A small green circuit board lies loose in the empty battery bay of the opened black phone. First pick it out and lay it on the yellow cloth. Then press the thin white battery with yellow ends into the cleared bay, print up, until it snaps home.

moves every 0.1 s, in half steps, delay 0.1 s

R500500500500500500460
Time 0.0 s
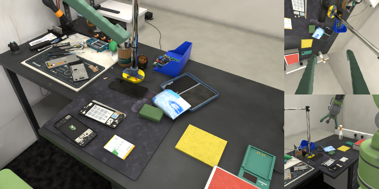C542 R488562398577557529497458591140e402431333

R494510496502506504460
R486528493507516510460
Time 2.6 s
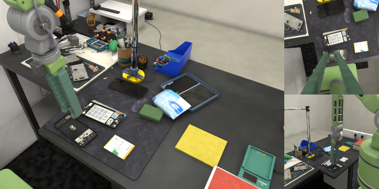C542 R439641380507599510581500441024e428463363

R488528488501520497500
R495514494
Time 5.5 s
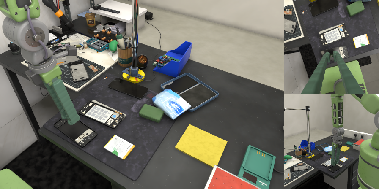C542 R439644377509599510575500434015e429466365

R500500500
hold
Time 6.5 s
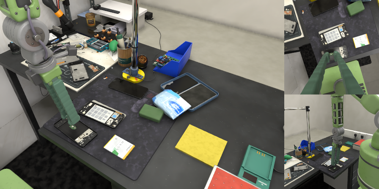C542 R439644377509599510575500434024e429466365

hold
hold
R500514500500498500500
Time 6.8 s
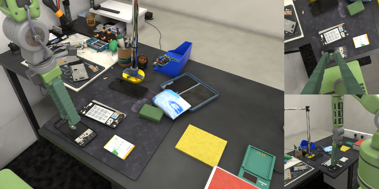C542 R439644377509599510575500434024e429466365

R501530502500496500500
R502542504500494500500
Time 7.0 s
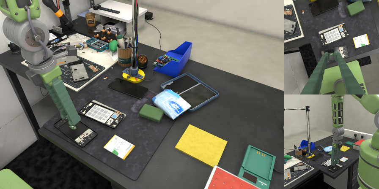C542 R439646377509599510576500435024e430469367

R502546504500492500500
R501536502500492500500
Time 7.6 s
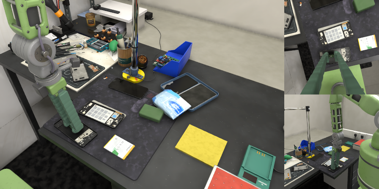C542 R439655378508599511579500439024e433477370

hold
hold
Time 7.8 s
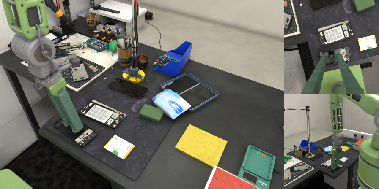C542 R439655378508599511579500439024e433477370

hold
R500502500500500500497
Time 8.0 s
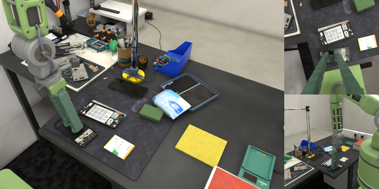C542 R439655378508599511579500439015e433477370

hold
R500496500
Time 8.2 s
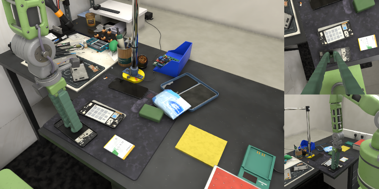C542 R439655378508599511579500439015e433477370

R500484500
R500468500
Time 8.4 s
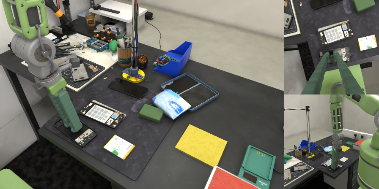C542 R439654378508599511579500439015e432475369

R500456500
R500458500
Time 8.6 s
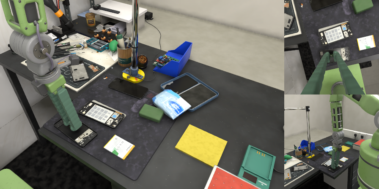C542 R439650378508599511579500439016e431471367

R500468500
R501480502
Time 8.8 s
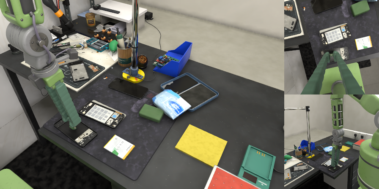C542 R439646378508599511579500439016e430467365

hold
hold
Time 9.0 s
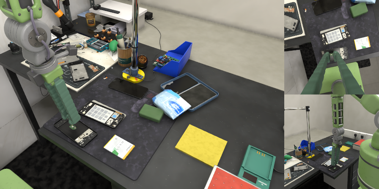C542 R439644378508599511579500439016e429466365

R500500500
hold
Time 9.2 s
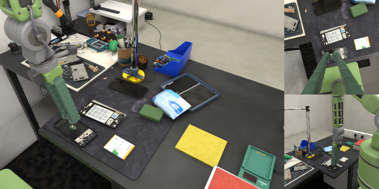C542 R439644378508599511579500439016e429466365

R500508500500500500509
R500522500
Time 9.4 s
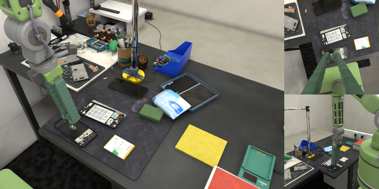C542 R439645378508599511579500439016e429466365

R500536500500498500500
R500544500
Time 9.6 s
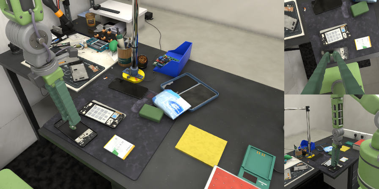C542 R439649378508599510579500439017e431470367

R500542500
R499530498
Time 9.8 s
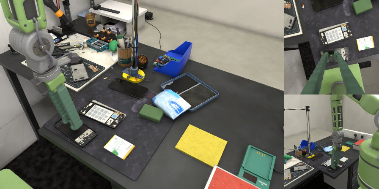C542 R439653378508599510580500439025e432475369

R500516500
hold
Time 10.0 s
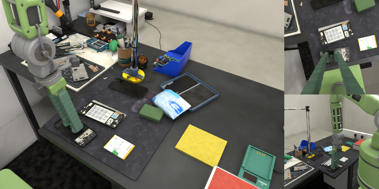C542 R439655378508599511580500439025e433477370

R500502500
hold
hold
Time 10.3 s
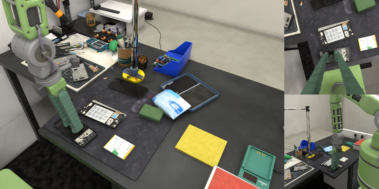C542 R439655378508599511580500439025e433477370

R500504500500498500500
R500504500500498500490
hold
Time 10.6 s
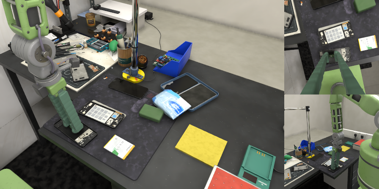C542 R439655378508599511580500440025e433477370

hold
hold
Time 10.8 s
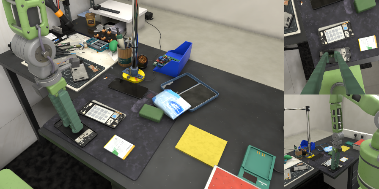C542 R439655378508599511580500440024e433477370

hold
hold
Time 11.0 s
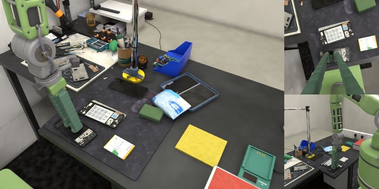C542 R439655378508599511580500440015e433477370

R500502500
R500492500
R500478500
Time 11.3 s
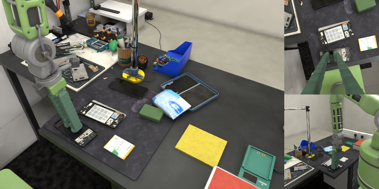C542 R439655378508599511580500440015e433476370

R500462500
R500454500
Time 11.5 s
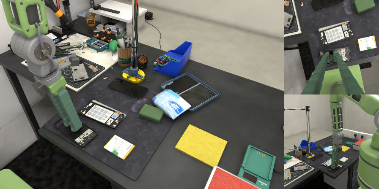C542 R439652378508599511580500440015e432472368

R500460500
R500474500
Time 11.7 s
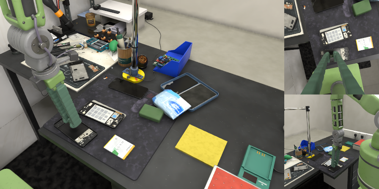C542 R439647378508599511580500440015e430468366

R500488500
R500496500
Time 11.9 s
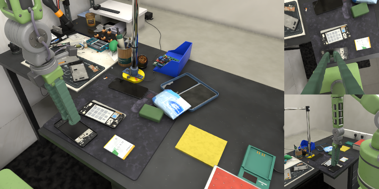C542 R439645378508599511580500440015e429466365

hold
hold
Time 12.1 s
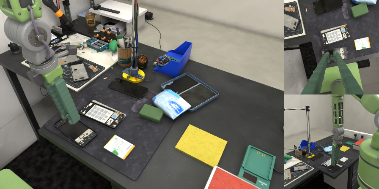C542 R439644378508599511580500440015e429466365

R521498497
R542496491
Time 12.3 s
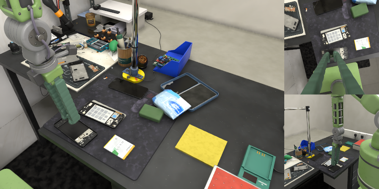C542 R440644378508599511580500440015e430466364

R570496485499502498500
R589494483496502497500
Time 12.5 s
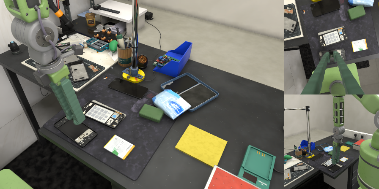C542 R448644376508599510580500440015e435466360

R599494480
R605492479
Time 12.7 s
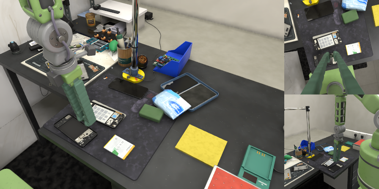C542 R458643374509599509580499439015e440466355

R606494477499500498500
R605494479497500499500
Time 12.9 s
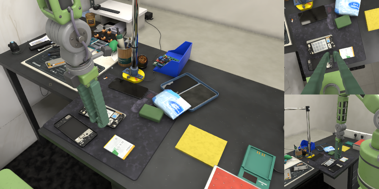C542 R470642372509599508580498439015e446466351

R608494480
R612494481
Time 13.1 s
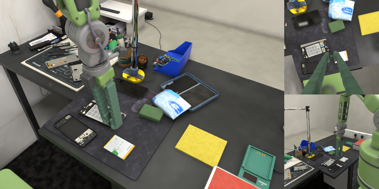C542 R481642370509599508579498439015e451467346

R610496480
R605498484
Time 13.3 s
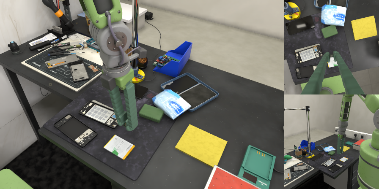C542 R493641368508599508579498439015e456470341

R607498488501500497500
R607498488502500499500
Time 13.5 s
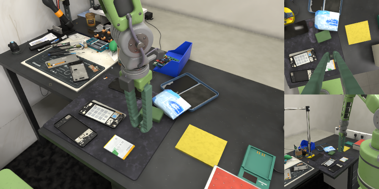C542 R505641367508599508580498439015e460473338

R608498489
R607500492
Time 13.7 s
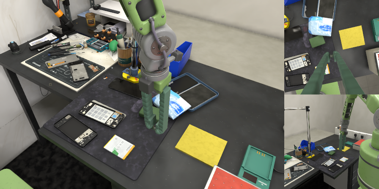C542 R517641366507599509580499439015e464477335

R607504492501500497500
R608510489504500498500
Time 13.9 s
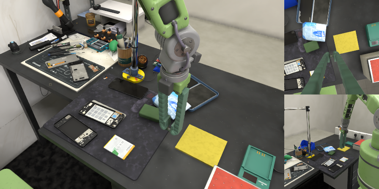C542 R528641365507599509580500439015e468483333

R604522491
R596534493
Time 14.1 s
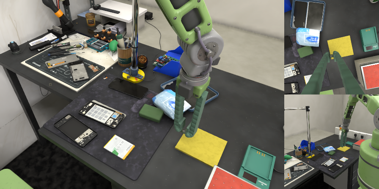C542 R540643364507599510580501440015e473491330

R573548495
R547556496
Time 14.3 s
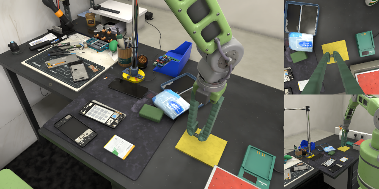C542 R548648363506599510580501440015e476500329

R523548498
R509530500503500496513
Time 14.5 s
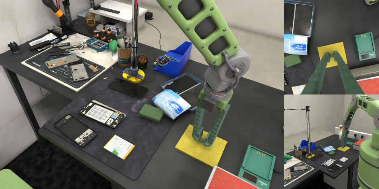C542 R551653362507599510580501440015e478507329

R503514501
hold
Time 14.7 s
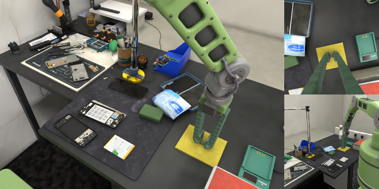C542 R552655362508599511580501440015e478508329

R498502501499500498500
hold
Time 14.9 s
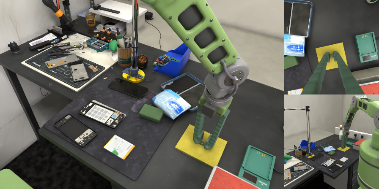C542 R552655362508599511580500440018e478508329

R500500500
hold
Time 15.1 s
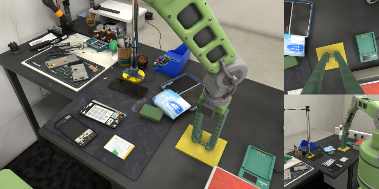C542 R551655362508599511580500440028e478508329

hold
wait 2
R498480501
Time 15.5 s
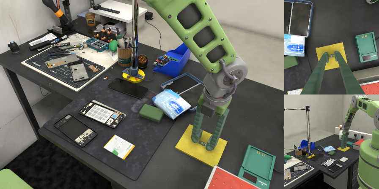C542 R552655362508599511580500440028e478508329

R494458501
R471440500499500498500
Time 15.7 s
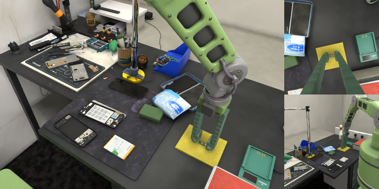C542 R551652363509599511580500440028e477504329

R444440498496500497540
R417458497494500496540
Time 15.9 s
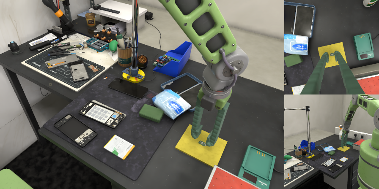C542 R547646362510599511580499440028e474493329

R401482496491500495540
R394498495489498492540
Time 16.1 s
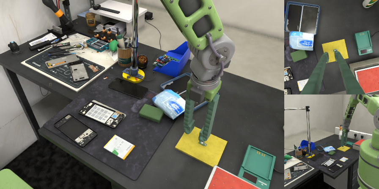C542 R537642362512599508579495439031e469484332

R398502495492498488540
R421502497498498492540
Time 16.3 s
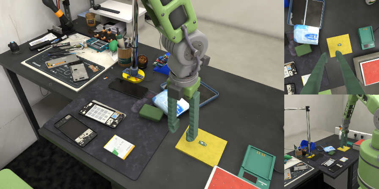C542 R526642361517598505580490440047e464478335

R448502498501498497540
R463504497502498499536
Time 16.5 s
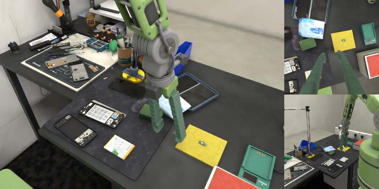C542 R519642361520598506580487441065e462475336

R466502498502496499500
R465502496504496498500
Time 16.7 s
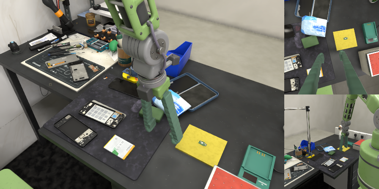C542 R515642361521598507580487442083e461474336

R462504498504498498500
R433506498506496504500
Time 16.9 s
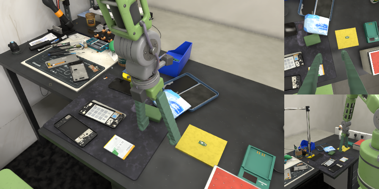C542 R511642360521597508581487443096e461472336

R404510498508494507500
R399518497506496513500
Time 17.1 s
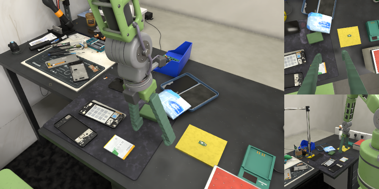C542 R503643360520597511582490444096e459470336

R403526497501496517500
R421526497499496516500
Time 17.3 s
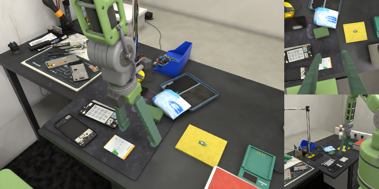C542 R493645360516598513583494445096e458471338

R445522495498496514500
R467516496498498510500
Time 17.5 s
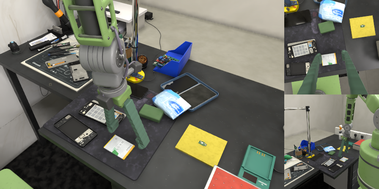C542 R486647360511599513584497446096e458472339

hold
hold
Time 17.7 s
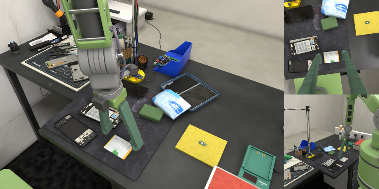C542 R483648360509599512584499446096e458472340

hold
R500512500500500500500
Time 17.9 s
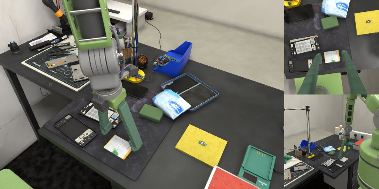C542 R483648360508599512584499446096e459472339

R498522501501500497500
R500526500
